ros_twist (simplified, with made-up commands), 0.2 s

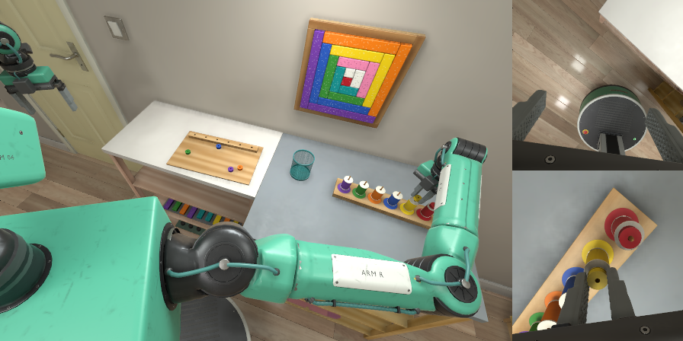R 246 -888 106, 1 -1 -100, -97 -25 0, 21. L 637 238 296, 0 0 -100, 0 -100 0, 110. Base. Camera -77 -271 753, 62 -13 -77, -17 -98 2

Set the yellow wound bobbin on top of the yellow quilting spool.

right_twist: {linear: {x: 0.000, y: -0.004, z: -0.041}, angular: {x: 0.00, y: 0.00, z: 0.00}}
right_gripper: {position: 0.017}
left_twist: {linear: {x: 0.000, y: 0.000, z: 0.000}, angular: {x: 0.00, y: 0.00, z: 0.00}}
left_gripper: {position: 0.110}
cmd_vel: {linear: {x: 0.000, y: 0.000}, angular: {z: 0.00}}
